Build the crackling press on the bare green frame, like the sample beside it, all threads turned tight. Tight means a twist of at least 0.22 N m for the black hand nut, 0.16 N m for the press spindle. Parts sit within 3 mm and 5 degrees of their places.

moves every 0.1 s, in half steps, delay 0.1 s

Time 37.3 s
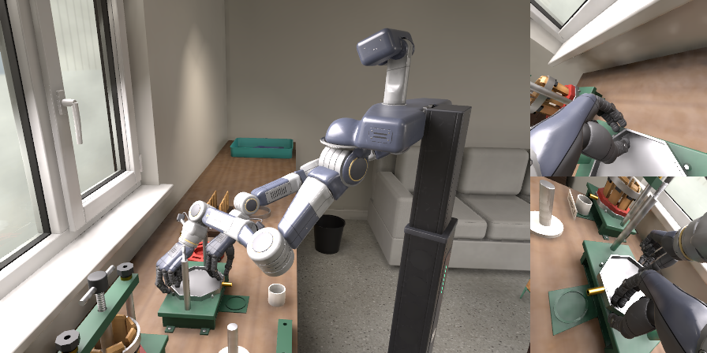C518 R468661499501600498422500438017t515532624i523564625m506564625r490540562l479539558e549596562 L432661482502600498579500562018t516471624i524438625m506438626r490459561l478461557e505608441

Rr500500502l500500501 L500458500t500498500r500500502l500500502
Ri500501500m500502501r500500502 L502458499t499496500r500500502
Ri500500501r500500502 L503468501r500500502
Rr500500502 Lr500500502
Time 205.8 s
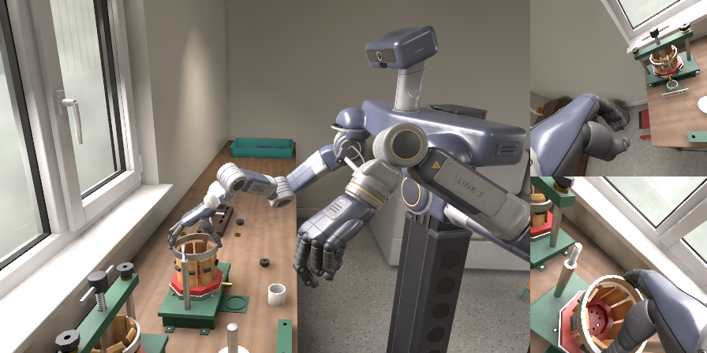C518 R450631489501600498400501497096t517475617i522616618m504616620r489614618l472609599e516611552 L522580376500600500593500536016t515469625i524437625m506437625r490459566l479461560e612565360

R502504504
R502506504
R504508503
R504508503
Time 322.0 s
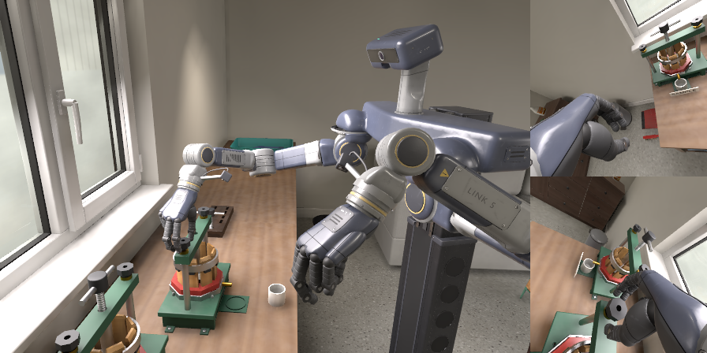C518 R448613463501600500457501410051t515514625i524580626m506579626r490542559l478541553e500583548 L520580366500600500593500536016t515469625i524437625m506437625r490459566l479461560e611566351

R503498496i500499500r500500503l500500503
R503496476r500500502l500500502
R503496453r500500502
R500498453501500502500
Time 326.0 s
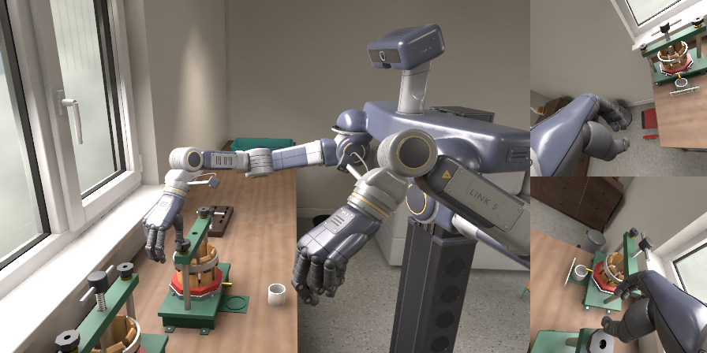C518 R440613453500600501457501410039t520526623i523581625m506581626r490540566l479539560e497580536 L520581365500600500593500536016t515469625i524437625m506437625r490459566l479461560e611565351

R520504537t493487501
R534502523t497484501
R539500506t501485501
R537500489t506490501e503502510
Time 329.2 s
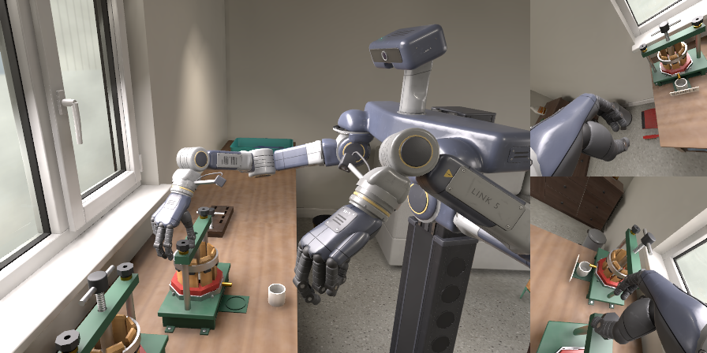C518 R445614457501600500457501410050t538516622i523581625m506581626r490540566l479539560e498582541 L521580366499600500593500536016t515469625i524437625m506437625r490459566l479461560e610565351

Rt468515498
R476498515t468514498
R491498521t469513497
R504500529t469512497
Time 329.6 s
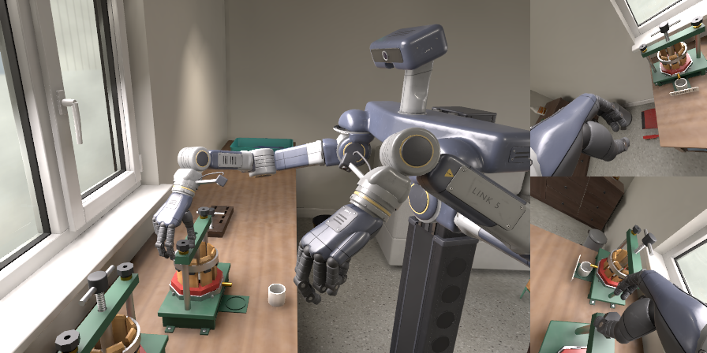C518 R446614457501600500457501410049t534517623i523581625m506581626r490540566l479539560e498582541 L522580366499600500593501536016t515469625i524437625m506437625r490459566l479461560e610565351

R503500535t471509497
R496498536t472504497
R490496528t472500497
Rt478500496
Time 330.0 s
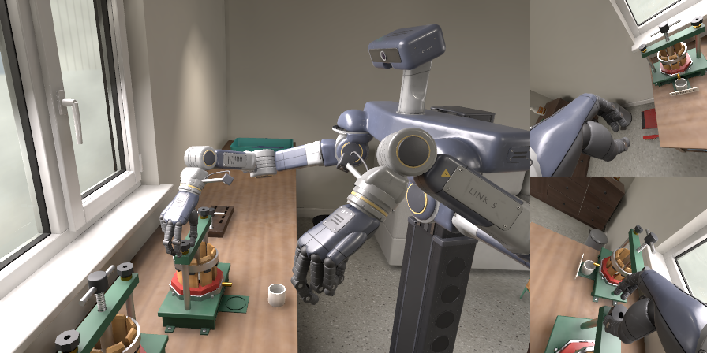C518 R448614462500600501456500410043t508523623i523581625m506581626r490540566l479539560e500584548 L521580366500600500593500536016t515469625i524437625m506437625r490459566l479461560e610565351

Rt500494501
Rt512490504
Rt514491504
Rt513494502
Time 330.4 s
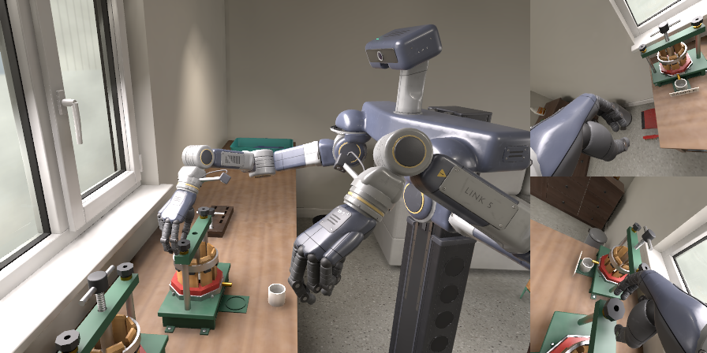C518 R447614462500600500457500410047t502519622i523581625m506581626r490540566l479539560e500583547 L520581366500600500593500536016t515469625i524437625m506437625r490459566l479461560e610566351

R503500505
R502500504
hold
hold
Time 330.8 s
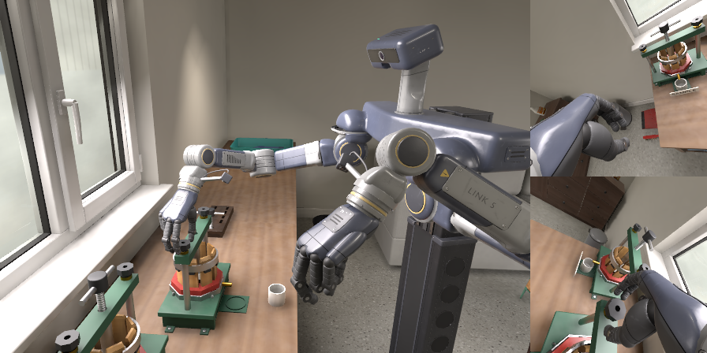C518 R448614463500600500457500410052t515513624i523581625m506581626r490540566l479539560e500584547 L520580366500600500593500536016t515469625i524437625m506437625r490459566l479461560e611566351

hold
hold
R501498502498494501500
R501500502498464501500
R501500502500430500500
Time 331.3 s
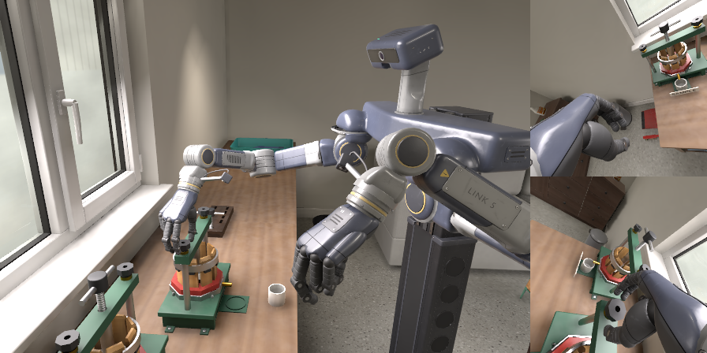C518 R448614463500600500463500407053t515513624i523581625m506581626r490540566l479539560e500584546 L521580366500600500593500536016t515469625i524437625m506437625r490459566l479461560e611566351

R501498502500416500500
R503498501500418500500
R503498501498448501500
hold
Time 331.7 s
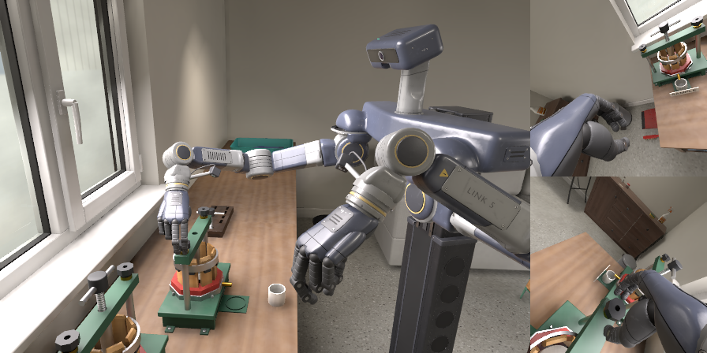C518 R448614462500600500520500402053t515513624i523581625m506581626r490540566l479539560e497580534 L520581366500600500593500536016t515469625i524437625m506437625r490459566l479461560e611566351

hold
Rt500505500i500496500m501495500
R502500504i500495500
Rt500505500i500495500m500495500
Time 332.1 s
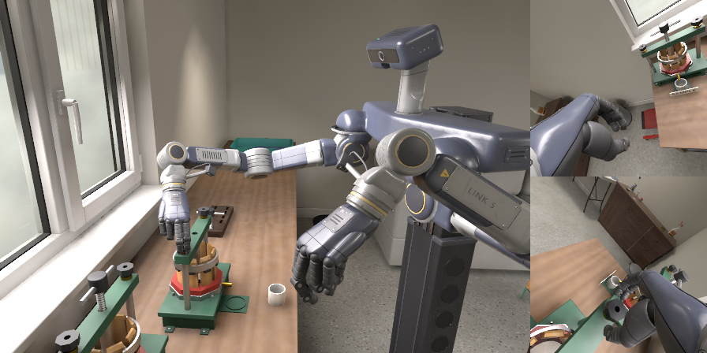C518 R448614462500600499523499403051t515514624i523580625m506580626r490540566l479539560e497580534 L521580366500600500593500536016t515469625i524437625m506437625r490459566l479461560e611566351

Rt500504500i500495500m500495500
Rt500504500i500495500m500495500
Rt500504500i500495500m500494500
Rt500504500i500495500m500494500
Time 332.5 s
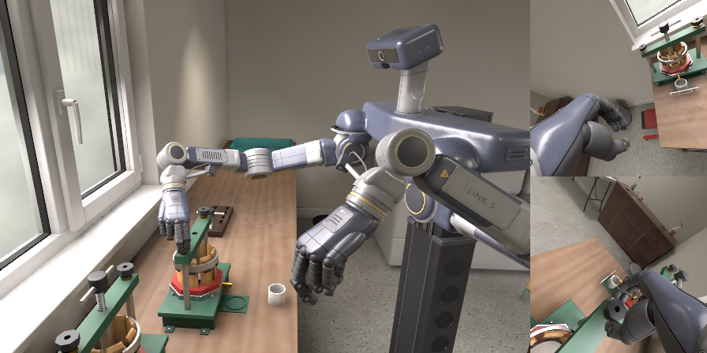C518 R448614462500600499522500403038t515520624i523573625m506572626r490540566l479539560e497580534 L520581366500600500593500536016t515469625i524437625m506437625r490459566l479461560e611566351

Rt500504500i500495500m500494500
Rt500499500i500499500m500499499
Rt501512497i499494498m500494497r500500499l500500499
Rt502524493i499489497m499489495r500500497l501500497
Rt503533489i498484495m499484494
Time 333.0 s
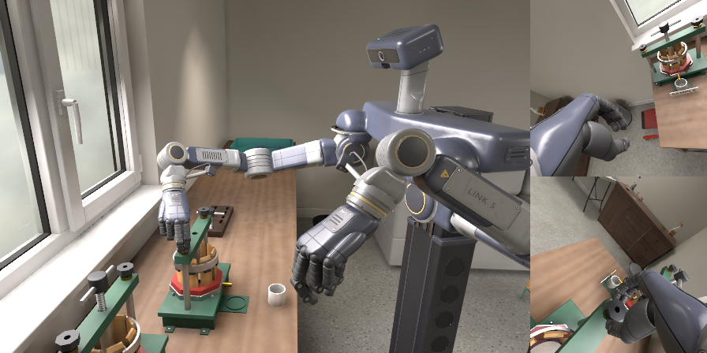C518 R448614462500600499522500403031t515523624i523569625m507569625r490540565l478539559e497580534 L520581366500600500593500536016t515469625i524437625m506437625r490459566l479461560e611566351

R502498504500506500500t503531489r500500497l501501497e498494505
R502498504502542499500t503531489i498483495m500483494r500500497l501500497e507508539
R502498504502580499500m500484494r500500497l500500498
R502498504498594501500r500500497l500500498
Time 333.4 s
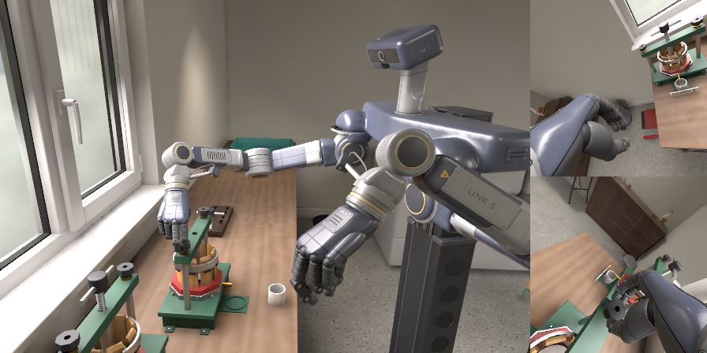C518 R447614462500600501491501400028t514525624i524568625m506568625r490540561l479539555e498582542 L520581366500600500593500536016t515469625i524437625m506437625r490459566l479461560e611566351

R504500503498592501500
R504500503500592500500r500501497l500501498e514540506
R503498501500598500500e512556471
R501498502500578500500
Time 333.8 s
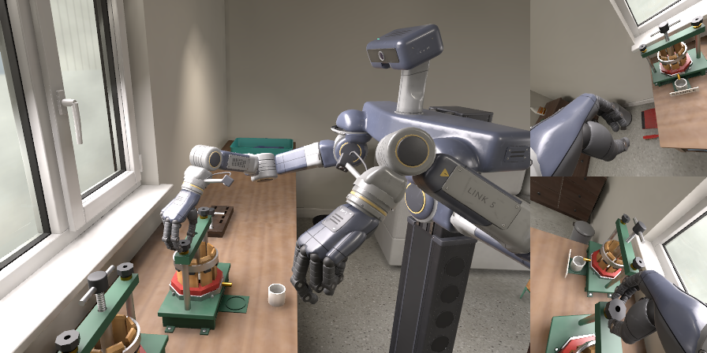C518 R448614462500600500435500424028t512525624i525568625m506568625r490540558l479540553e501587547 L520580366500600500593500536016t515469625i524437625m506437625r490459566l479461560e611566351

R501498502500538500500t509530489r500501499l500501499
hold
R502498504500502500500t512531489r499501499l500501499
hold
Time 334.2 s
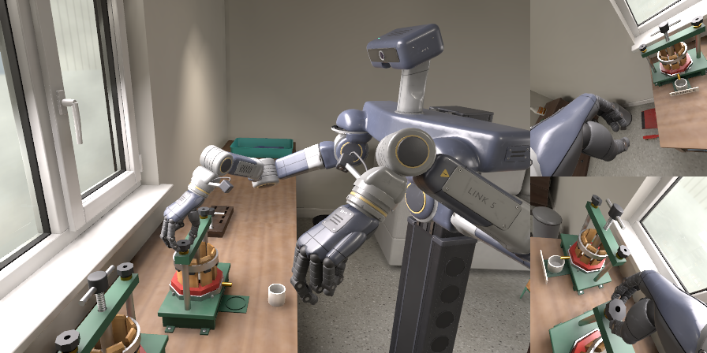C518 R448614462500600500417500444027t510525623i525567625m507568625r490541557l478541552e502591544 L520580366500600500593500536016t515469625i524437625m506437625r490459566l479461560e611565351

R501498502
R501498502500520500500t512531489r500502499
R501498502500552500500
R503498501500574500500
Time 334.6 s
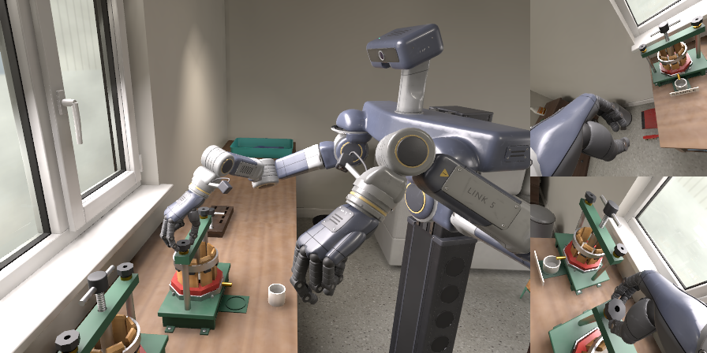C518 R447614463500600500411500454027t511525624i525567625m507567625r490542556l478542551e502591543 L520580366500600500593500536016t515469625i524437625m506437625r490459566l479461560e611565351

R503498501500584500500t513531488
R503498501500566500500
R504498498500532500500t517531488i496484495
hold
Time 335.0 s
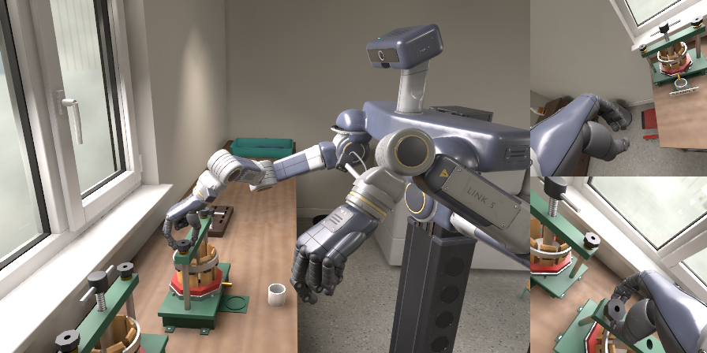C518 R447614463500600499400500501026t508526623i525566625m507567625r490543556l478542551e500590533 L520580366500600500593500536016t515469625i524437625m506437625r490459566l479461560e611565351

Rt520531488
hold
R503498501502520499500
R502498499502554499500t521532488e492482450
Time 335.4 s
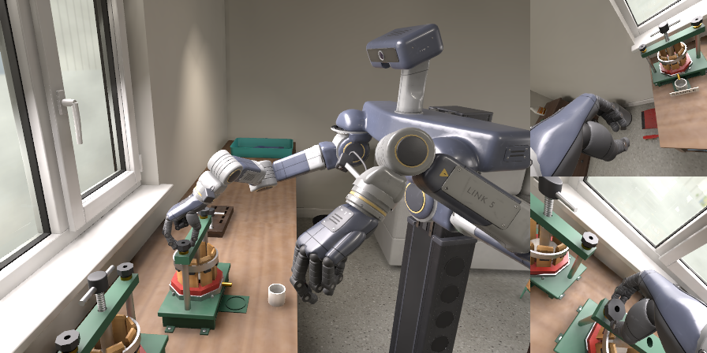C518 R447614463500600500400500508026t509526623i524567625m507567625r490543556l478542551e499590531 L520580366500600500593500536016t515469625i524437625m506437625r490459566l479461560e611565351

R502498499500578500500
R502498499500586500500
R503498496500568500500
R504498498500534500500
